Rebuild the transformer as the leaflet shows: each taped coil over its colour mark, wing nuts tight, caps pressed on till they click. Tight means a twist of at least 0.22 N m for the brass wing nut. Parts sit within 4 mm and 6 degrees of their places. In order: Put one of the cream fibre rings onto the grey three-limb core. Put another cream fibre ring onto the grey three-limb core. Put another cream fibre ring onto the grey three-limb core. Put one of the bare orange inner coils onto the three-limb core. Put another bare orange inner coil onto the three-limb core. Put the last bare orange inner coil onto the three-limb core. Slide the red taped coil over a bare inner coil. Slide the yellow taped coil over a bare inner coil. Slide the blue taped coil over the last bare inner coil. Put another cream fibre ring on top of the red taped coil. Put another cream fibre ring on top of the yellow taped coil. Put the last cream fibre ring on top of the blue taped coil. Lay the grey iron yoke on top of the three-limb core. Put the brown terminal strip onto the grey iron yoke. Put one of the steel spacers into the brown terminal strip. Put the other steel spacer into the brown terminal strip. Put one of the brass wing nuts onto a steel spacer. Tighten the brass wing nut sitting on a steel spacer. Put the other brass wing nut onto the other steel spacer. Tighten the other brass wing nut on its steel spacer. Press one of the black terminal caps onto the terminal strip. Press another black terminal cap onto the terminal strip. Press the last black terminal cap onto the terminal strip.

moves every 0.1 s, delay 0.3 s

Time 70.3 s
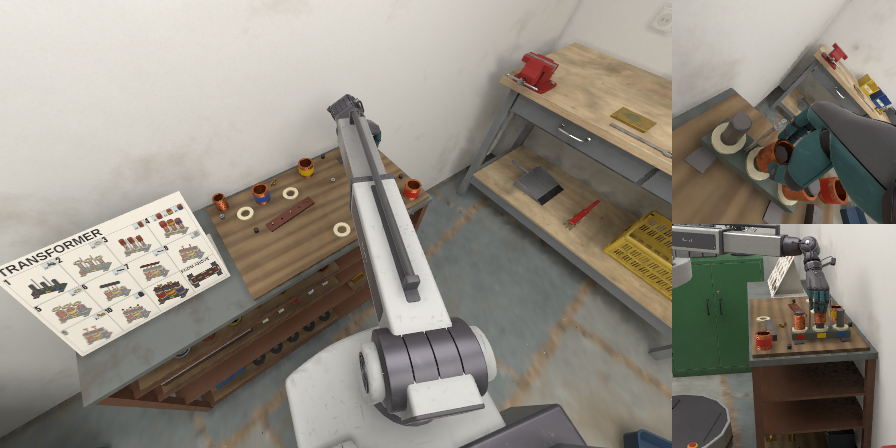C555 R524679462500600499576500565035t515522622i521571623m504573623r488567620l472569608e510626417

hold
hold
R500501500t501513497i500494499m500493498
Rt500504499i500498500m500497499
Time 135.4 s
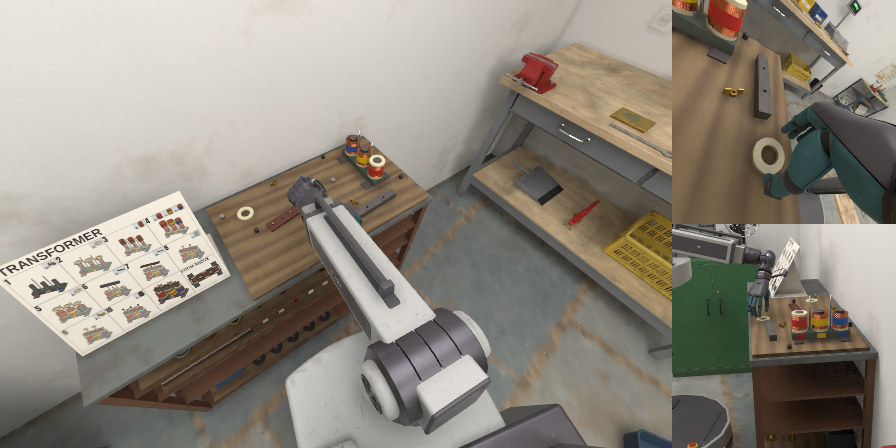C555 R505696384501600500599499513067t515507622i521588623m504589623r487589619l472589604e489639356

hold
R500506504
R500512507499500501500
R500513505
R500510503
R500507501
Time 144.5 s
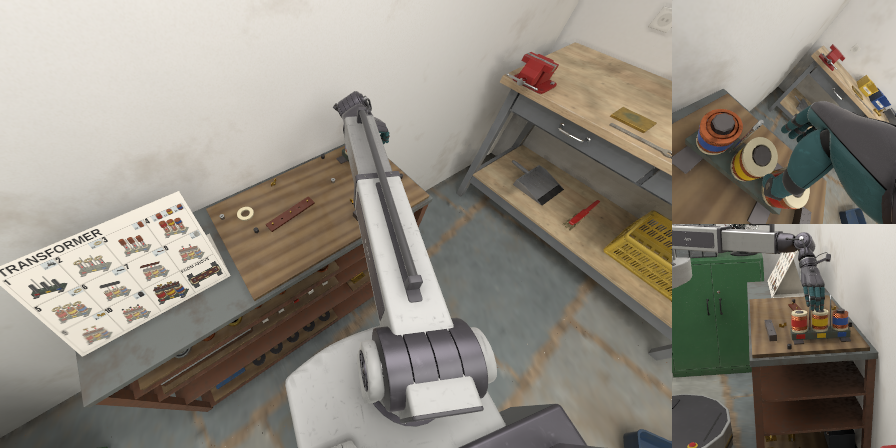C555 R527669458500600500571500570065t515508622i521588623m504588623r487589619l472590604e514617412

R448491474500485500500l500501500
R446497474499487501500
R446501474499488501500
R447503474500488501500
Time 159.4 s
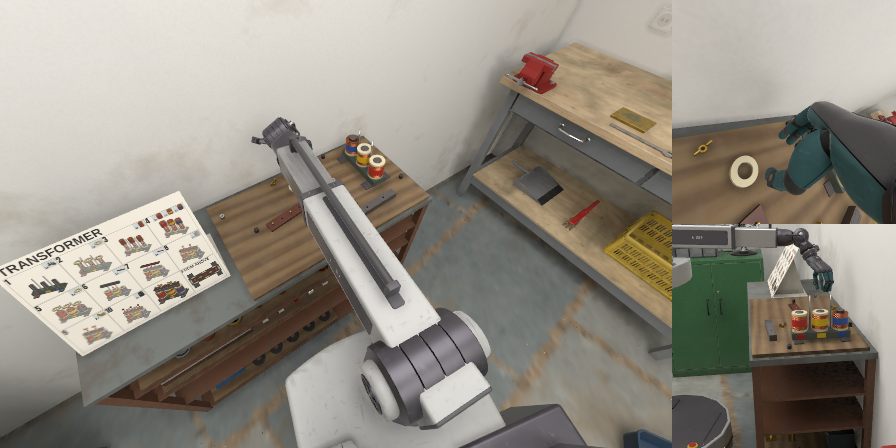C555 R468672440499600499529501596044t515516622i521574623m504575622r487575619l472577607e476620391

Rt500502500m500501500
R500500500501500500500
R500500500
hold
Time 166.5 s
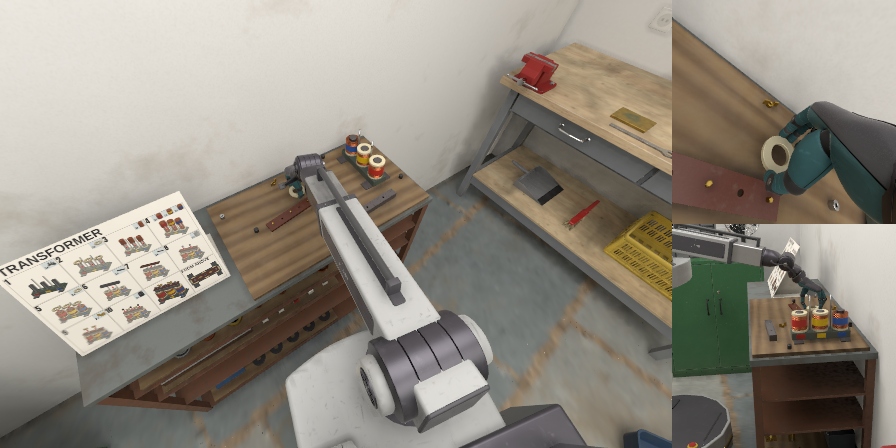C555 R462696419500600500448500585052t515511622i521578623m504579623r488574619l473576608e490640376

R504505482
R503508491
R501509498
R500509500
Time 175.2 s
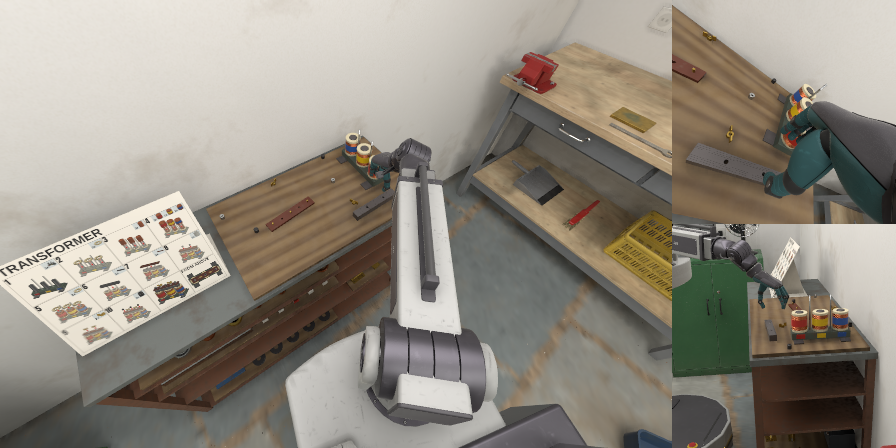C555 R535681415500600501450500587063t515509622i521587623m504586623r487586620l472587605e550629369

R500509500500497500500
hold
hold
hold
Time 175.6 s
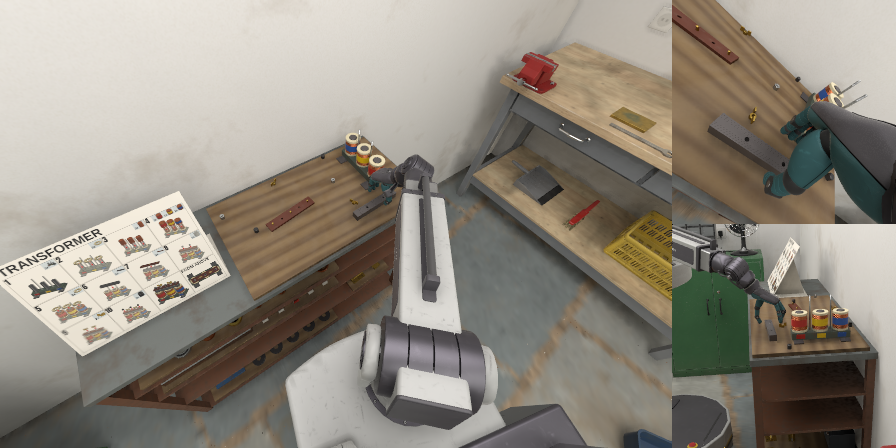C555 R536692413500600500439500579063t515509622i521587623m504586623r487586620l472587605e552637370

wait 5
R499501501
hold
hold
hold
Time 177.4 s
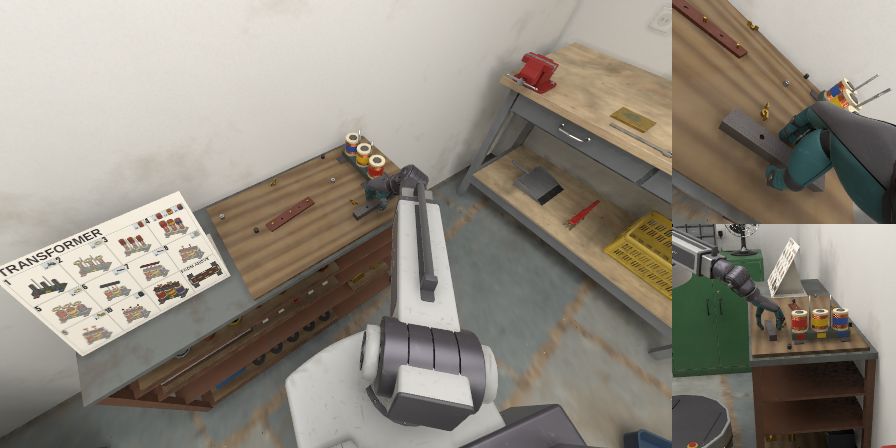C555 R533699411499600500439500579046t515517622i521578623m504577623r487579620l472581606e550643369

Rt500504499i500497499m500499499
Rt500501500i500495500m500498500r500498500l500499500
Rt500504500i500493500m500494500r500494500l500495501
Rt500506500i500491500m500492500r500491500l500492501
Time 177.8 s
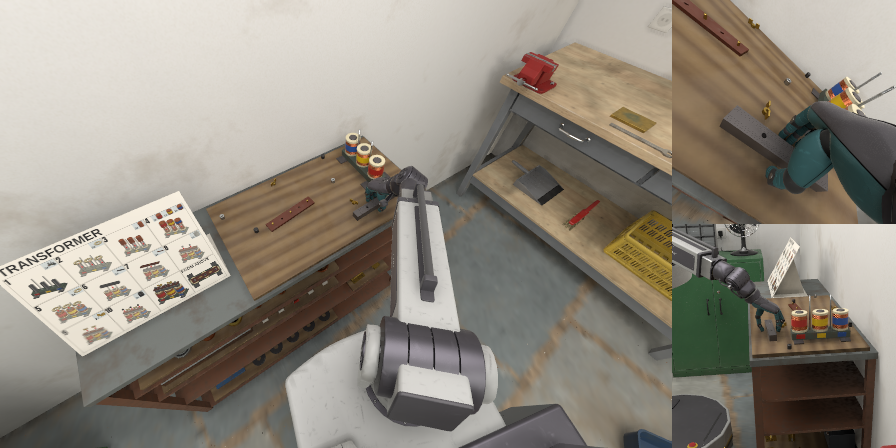C555 R533700412500600500439500579044t515517622i521576623m504576623r487577620l472579607e550643369

Rt500510500i500490499m500490500r500490500l500490501
Rt500511500m500489500r500489500l500489500
Rt500511500i499500500m500499500r500497500
Rt500504499i500498500m500498499r500498499l500495500
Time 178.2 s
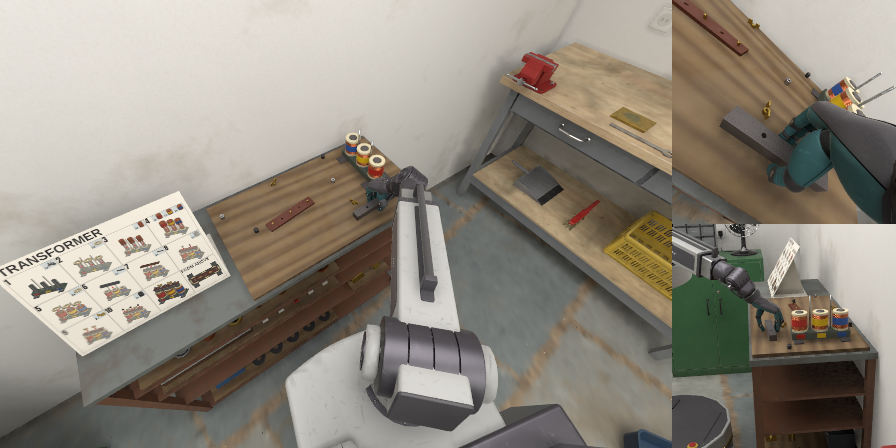C555 R533700412499600500439500579030t515523622i521567623m504568623r487568620l472571608e550643369

Rt501516494i499491498m501495497r500495499
Rt503527488i499483495m501490496r501494498
Rt504530486i499481495m501489496
Rt504531486i500481495m500488496r501493498l500497500
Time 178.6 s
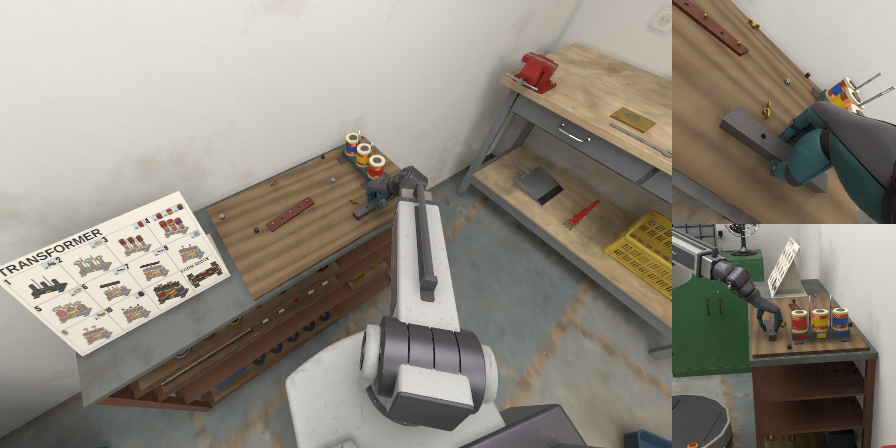C555 R533700412500600500439500579024t515527622i521566623m504566623r487566620l472563608e550643369

Rr500494498
hold
Rt503531486l500499500
hold
hold
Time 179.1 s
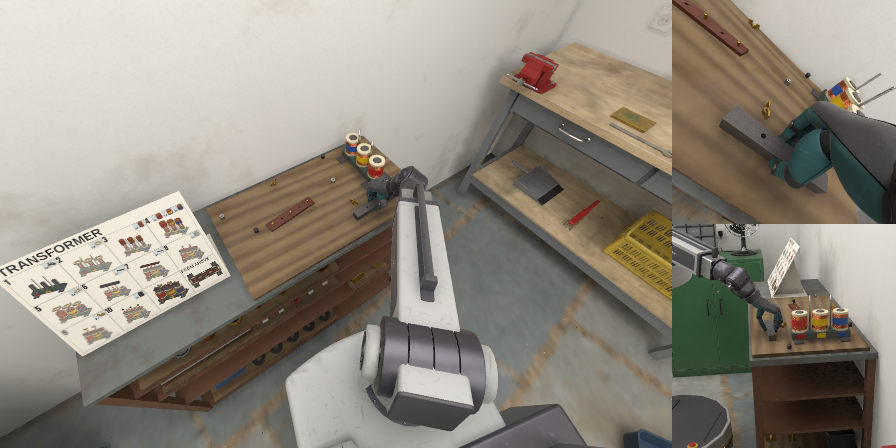C555 R533700412500600500439500579022t515528622i522565623m504565623r487565620l472561608e550643369

R500498500
R500495500
R500491501
R500487501
R500486500m501490496r501496499
R499488500
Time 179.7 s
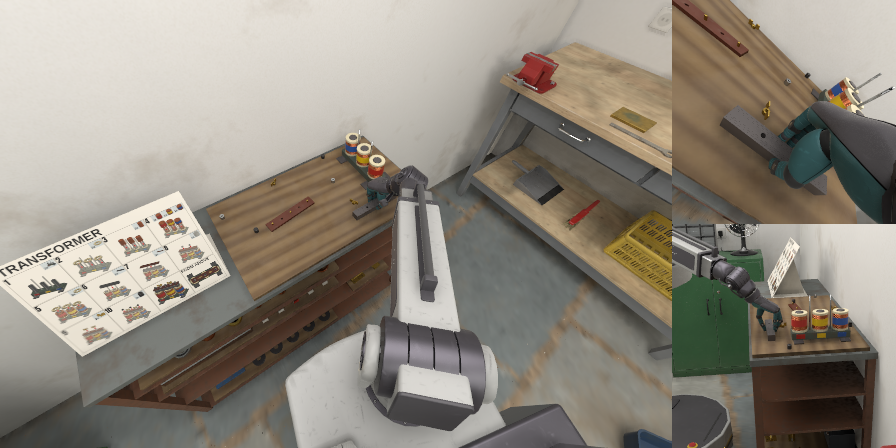C555 R533699412500600500439500579022t516528622i522565623m504565623r487564619l472561608e550642368

R499489501
hold
R500496500
hold
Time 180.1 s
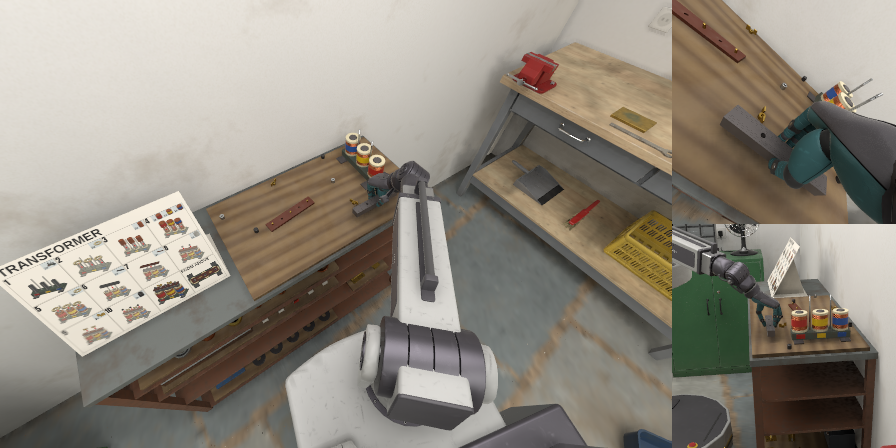C555 R533694412500600500439500579022t517528622i522565623m504565623r488565619l472561608e550638368

hold
R500493501500504500500
R500487503500509500500
R500481506500514500500
R499478509500517500500
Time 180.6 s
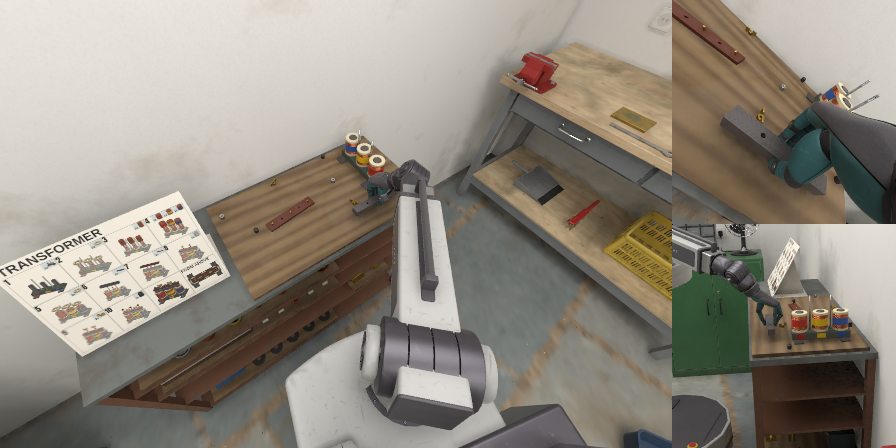C555 R533693412499600500441500581022t517528622i522565623m504565623r488565619l472561608e550637368

R498475513500518499500
R498473517500518499500t501531486
R497472520501518500500
R498472523501518500500
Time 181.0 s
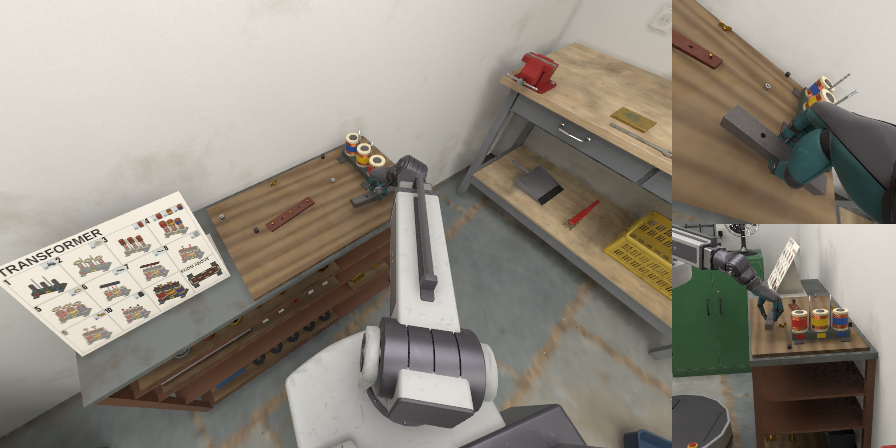C555 R533686415499600499459500591022t517528622i522565623m504565623r488565619l472561608e545631367

R497472526500518500500
R497472528500518500500
R497473529500518500500
R497473529500518500500
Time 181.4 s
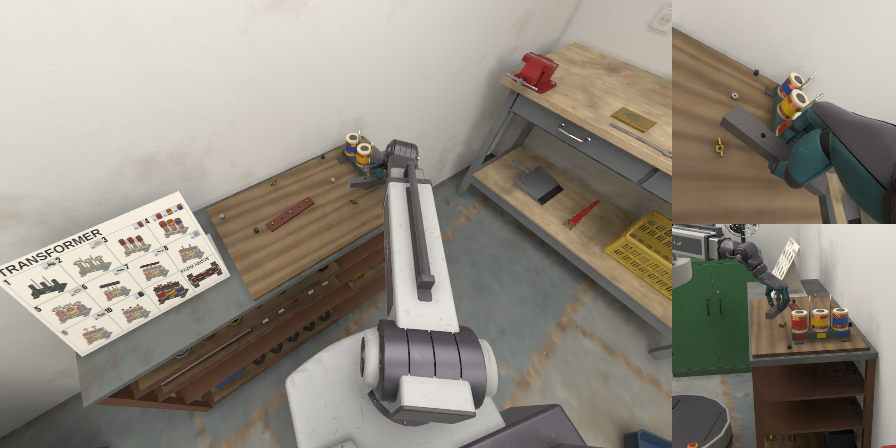C555 R532675424500600500486500599022t516528622i522565623m504565623r488565619l472561608e538622374

R497474530501518499500
R497476530501518499500
R497478529500518500500
R497480529500518500500
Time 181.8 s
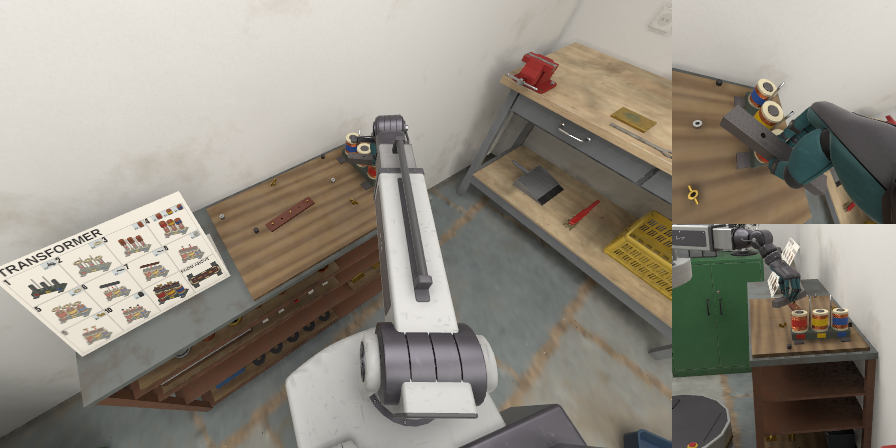C555 R530664437499600499514501599022t516528622i522565623m504565623r488565619l472561608e531613386

R498482527500518500500
R498485525500518500500
R497488523500518500500
R498492521500518499500t500531486r500496499
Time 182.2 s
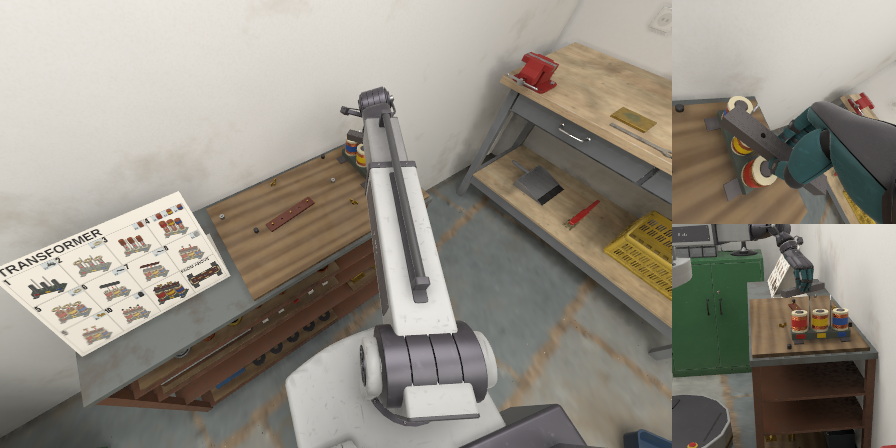C555 R529656450499600499541501591022t516528622i522565623m504565623r488565619l472561608e523606400

R499496517501518499500
R499499513501517500500
R499502508500515500500
R499503505500512500500
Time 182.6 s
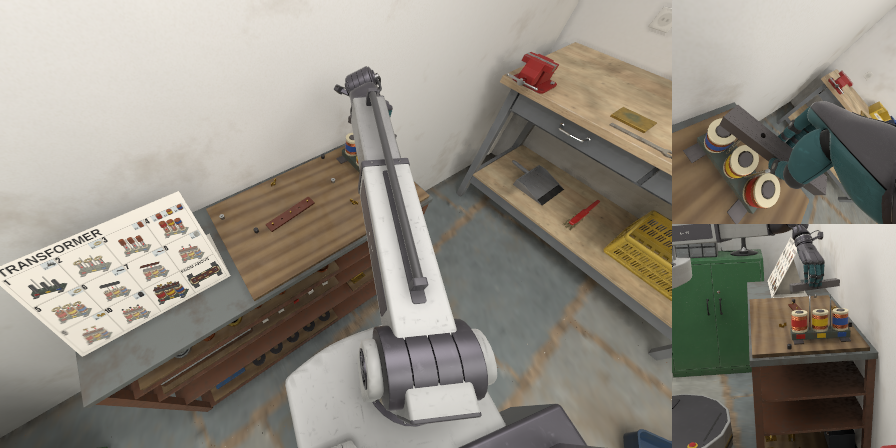C555 R528653460500600499565501576022t516528622i522565623m504565623r488565619l472561608e516604413

R500503502500509500500
R500502501500506500500
R500499500499503500500
hold
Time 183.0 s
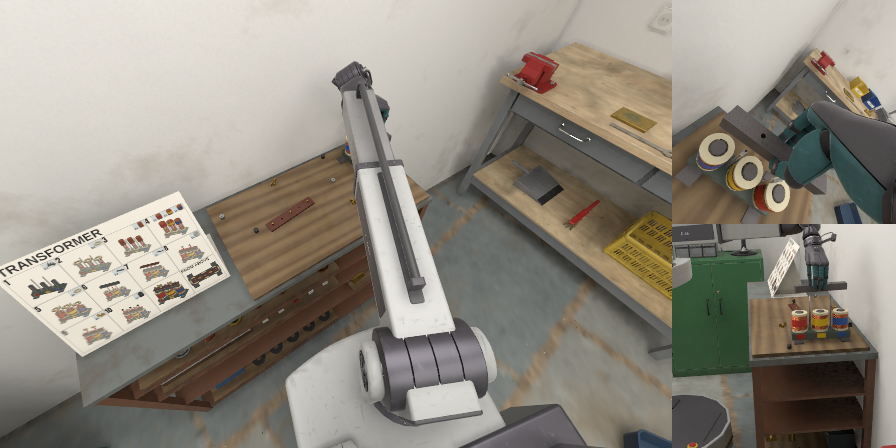C555 R528655463500600500580500560022t516528622i522565623m504565623r487565620l472561608e512606419

R500497500500500500500
hold
hold
hold
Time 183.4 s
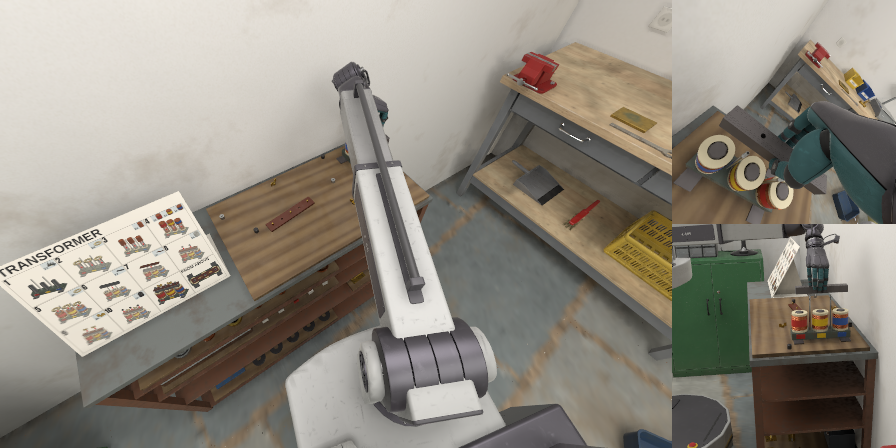C555 R527656463499600499583501556022t516528622i522565623m504565623r487565620l472561608e511606420

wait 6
R500496499
R501496498
R501496499
hold
hold
hold
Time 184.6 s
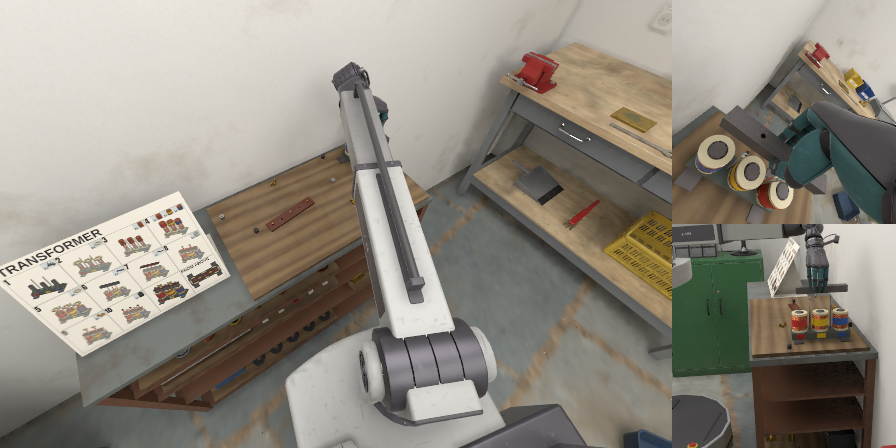C555 R528656463500600500583501556022t516528622i522565623m504565623r487565620l472561608e512606420

R499497499
R498498498
R497499497500499500500
R496500497
R496500497500499500500
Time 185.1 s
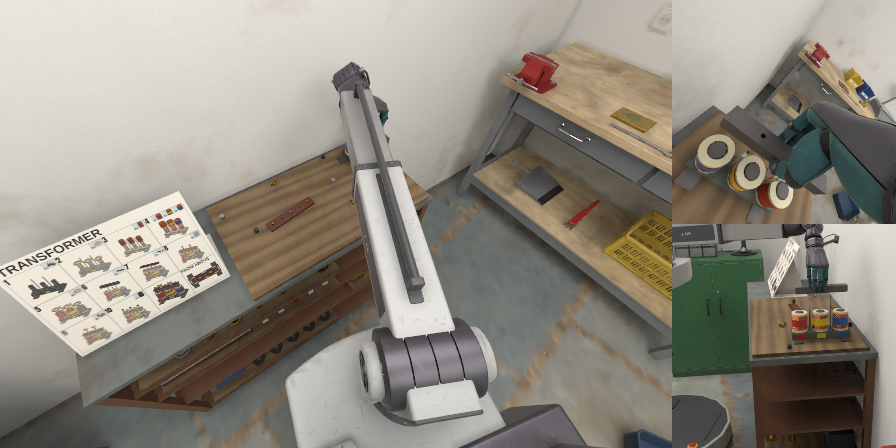C555 R527656463500600500583501557022t516528622i522565623m504565623r487565620l472561608e511607420

R497500498
R497500498500499499500
R498500498
R498501498
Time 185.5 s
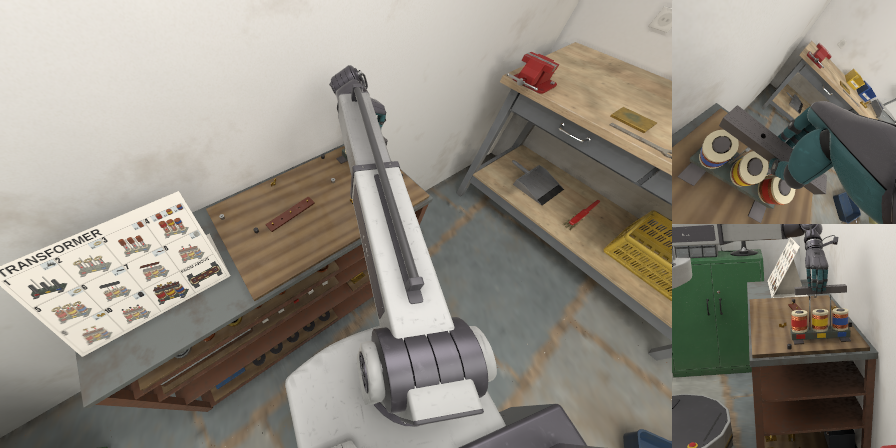C555 R525658461500600500582500558022t516528622i522565623m504565623r487565620l472561608e510608418

R499501499
R500501500
R500502500
R500502500
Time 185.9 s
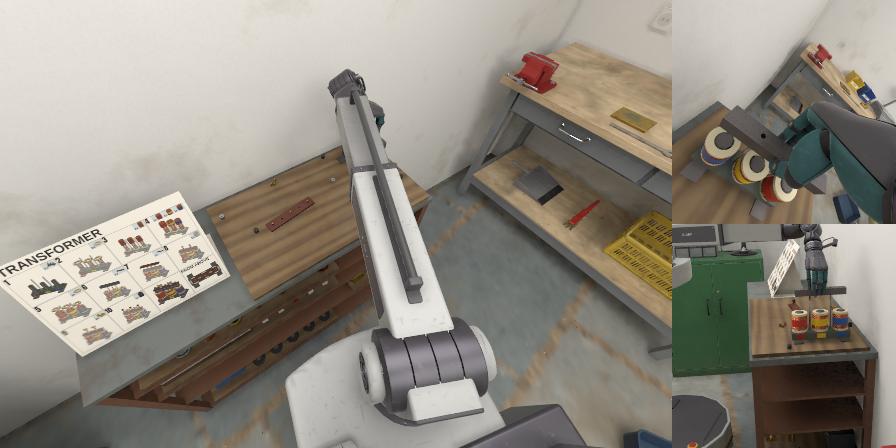C555 R525659461501600500581500558022t516528622i522565623m504565623r487565620l472561608e509610417

R500502499
R501502499
R501502500
R500502500
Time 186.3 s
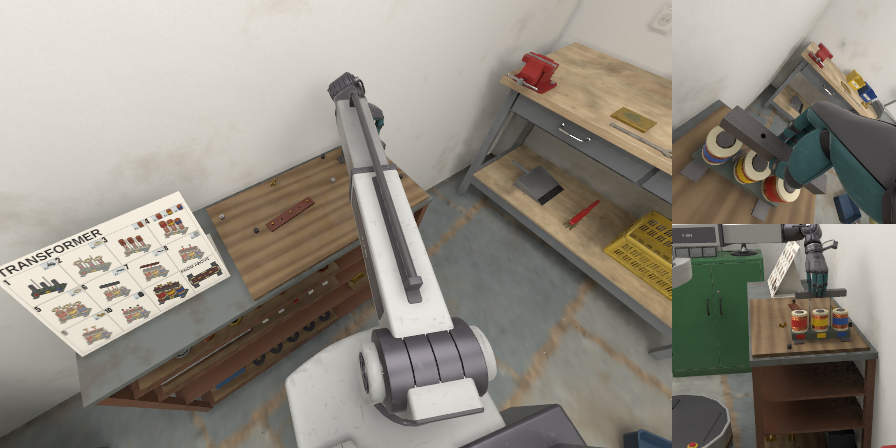C555 R525662461501600500581500558022t516528622i522565623m504565623r487565620l472561608e509612417

R500502500
R500502500
R500501500
R500501499
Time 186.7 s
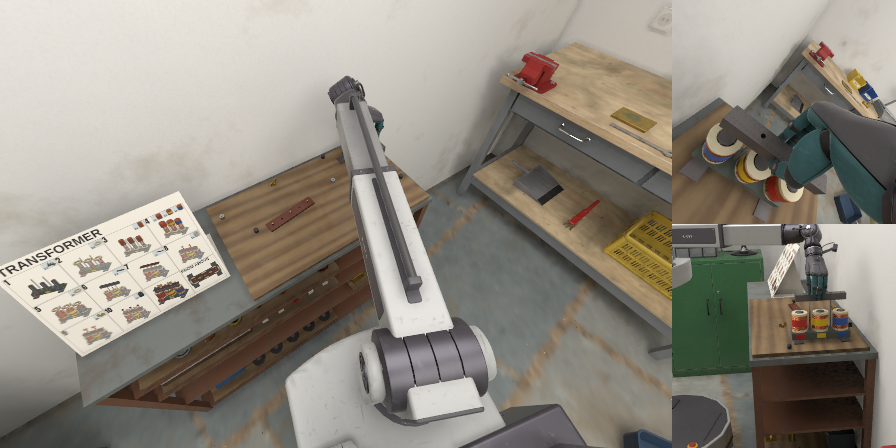C555 R525664461501600500581500558022t516528622i522565623m504565623r487565620l472561608e509614417

R500502499
R501502500
R501502500
R500502500
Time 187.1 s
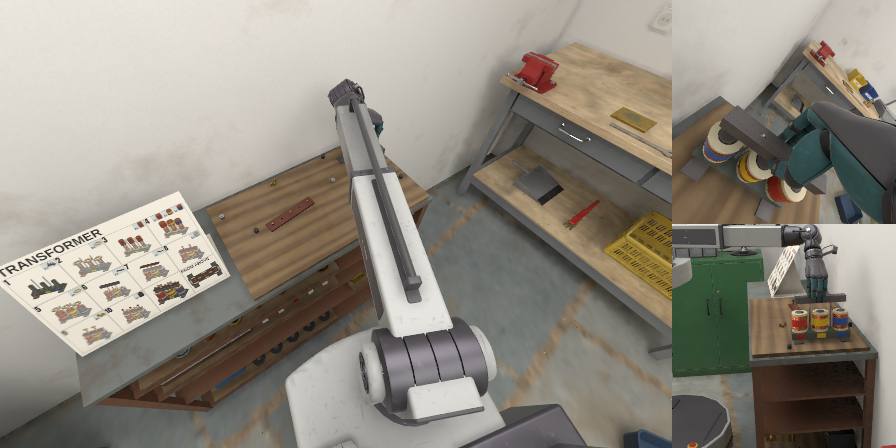C555 R525667461501600500581500558022t516528622i522565623m504565623r487565620l472561608e509616417

R500502500
R500502499
R500501499
R500501500
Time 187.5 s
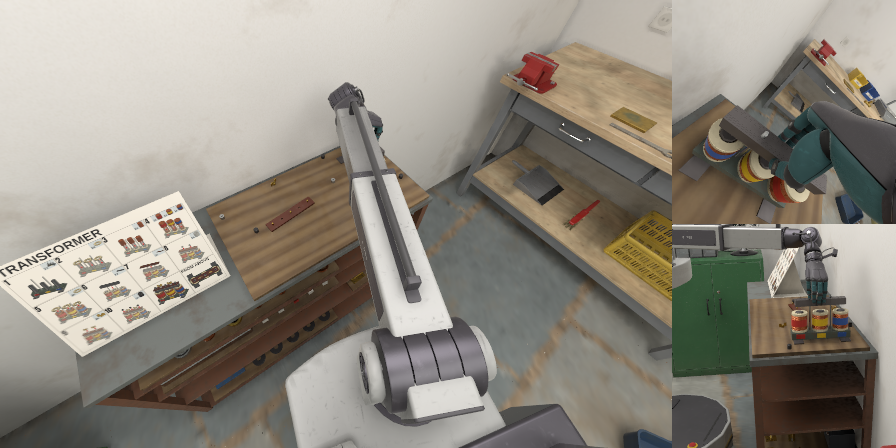C555 R525669461501600500581500558022t516528622i522565623m504565623r487565620l472561608e509618418

R500502500
R501502500
R501502500t500531486i498480494r501495499
R500502500
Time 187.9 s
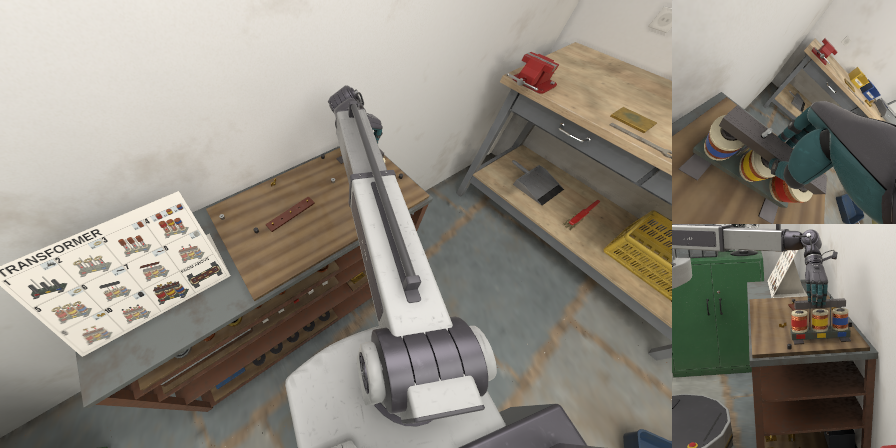C555 R525671461501600500581500558022t516528622i522565623m504565623r487565620l472561608e509620417

R500502499
R500500499
hold
hold
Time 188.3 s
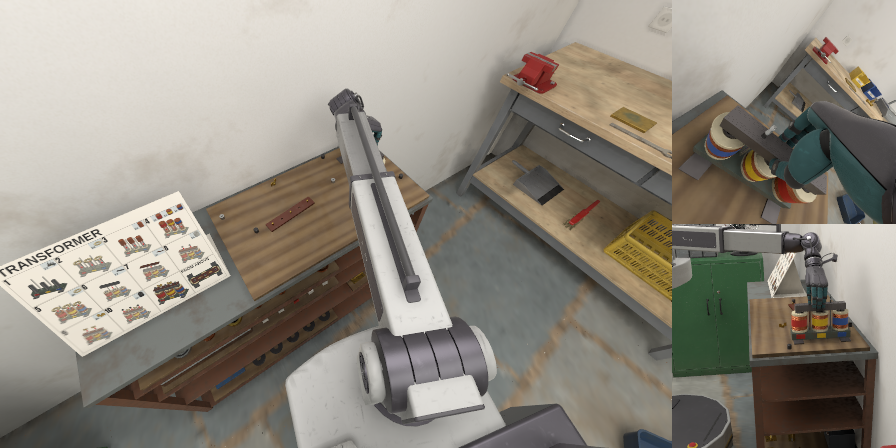C555 R525674461501600500581500558022t515528622i520565623m504565623r488565620l472561608e509622417

R500500500t500517494i500490497m500495498r500497499
Rt500499500i501500500m501500500r499500500
R500499500i500501500m500501500r500501500l500501500
Rm500501500
Rt500500499i499501500r501501500l500502500
Rm500501500r500502500l500502500
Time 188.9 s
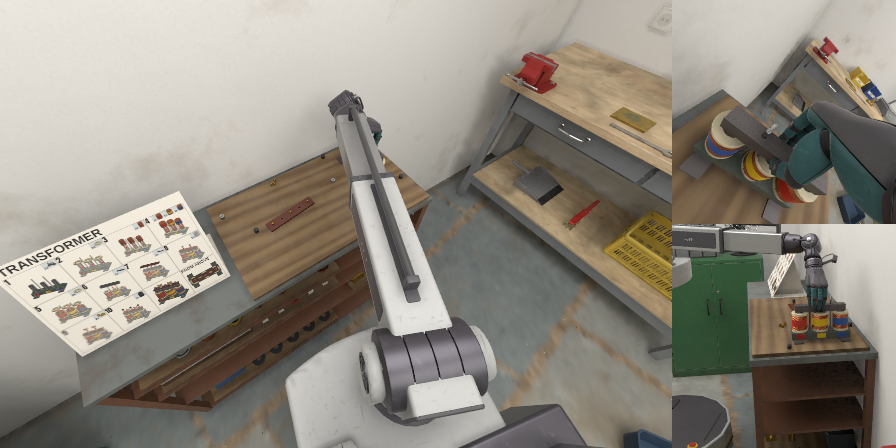C555 R525674461501600500581500558025t515526622i521566623m504566623r487565620l472561608e509622418

Rt500496500i500505500m500504500r500505500l501503500
Rt500493500i501507500m500507500r500508500l500509500
Ri501508500m500508500r500509500l500511500
Rt500496500l501510499
Rt500499500l500508499
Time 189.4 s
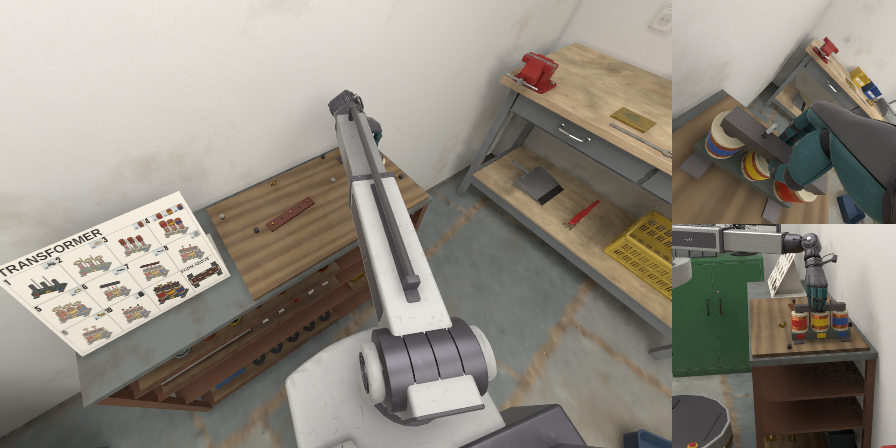C555 R525674461501600500581500558033t515522622i520571623m504570623r488571620l473566608e509622418

hold
hold
hold
Rm500500499
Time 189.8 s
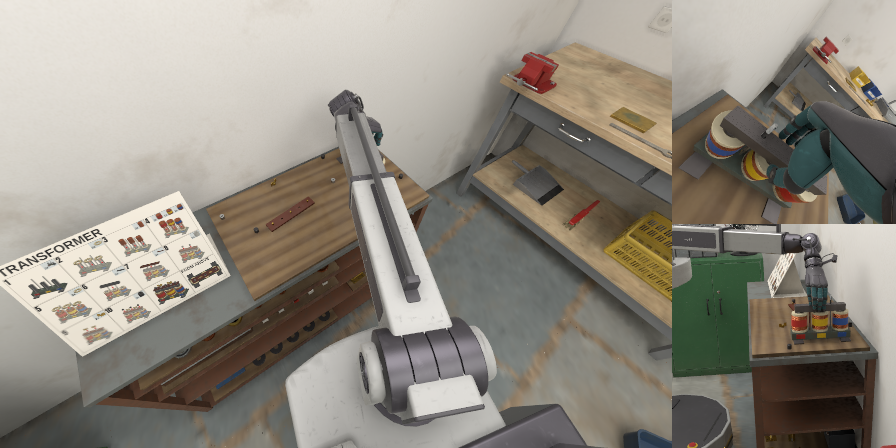C555 R525674461501600500581500558042t515519622i521576623m504576623r488577620l473577607e509622418

R501499500
R501494500
R500487500
R500481500
R500477501
R500478501
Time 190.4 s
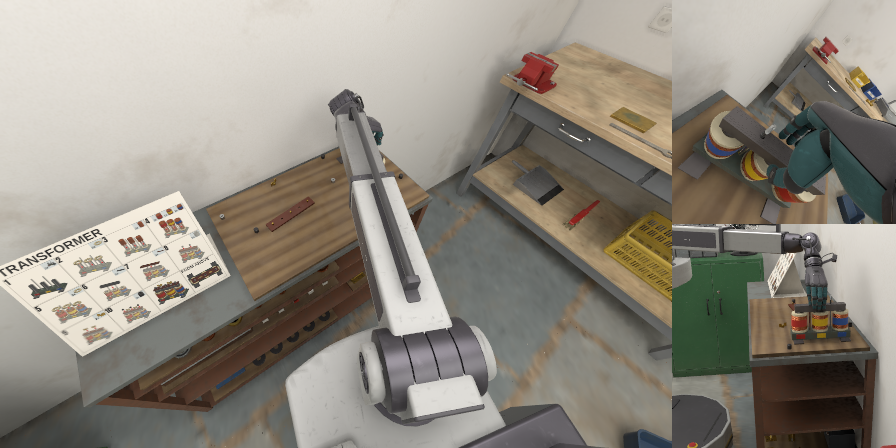C555 R525672461501600500581500558042t515519622i521576623m504576623r488577620l473578607e509619418

R500484500
R500490501
hold
R500500500500500501500
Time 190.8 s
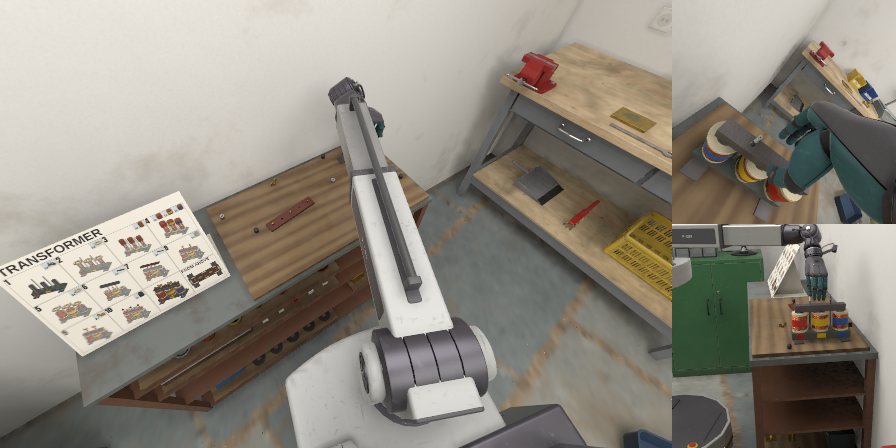C555 R525663461501600500581500558042t515519622i521576623m504576622r488577620l473578607e509612418

hold
hold
R501500501
hold
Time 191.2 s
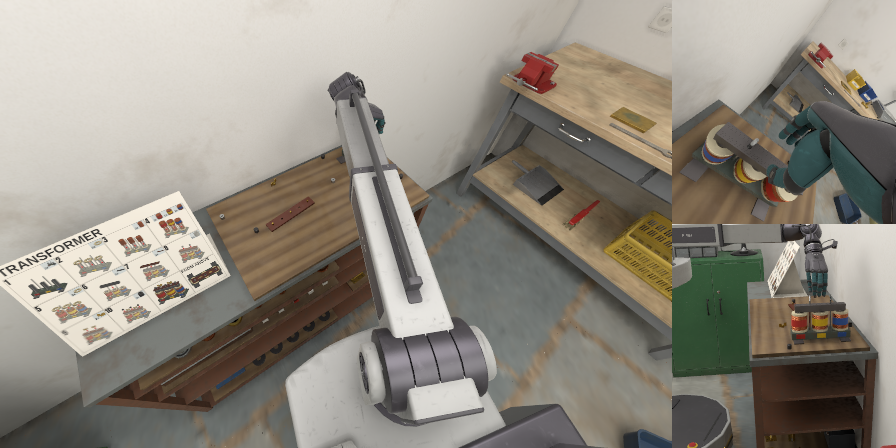C555 R525661461500600500581500558042t515519622i521576623m504576622r488577620l473578607e509611418

R501500502
hold
hold
hold
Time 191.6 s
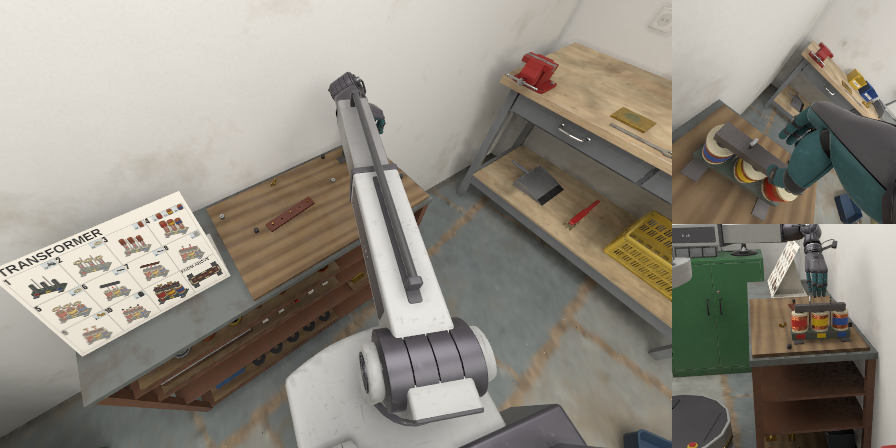C555 R525661461500600500581500558042t515519622i521576623m504576622r488577620l473578607e510611418

Ri500501500
Rt500494502i499508500m500491497r500495498l500499500
Rt500483502i497518498m500479488r500483494l502487500
Rt500479501i495523496m502466473r501467479l505469491
Rt501480499i496519495m502473472r503462466l507461476
Rt500485498m502484481r502472468l507468466
Rr502487479l504484473
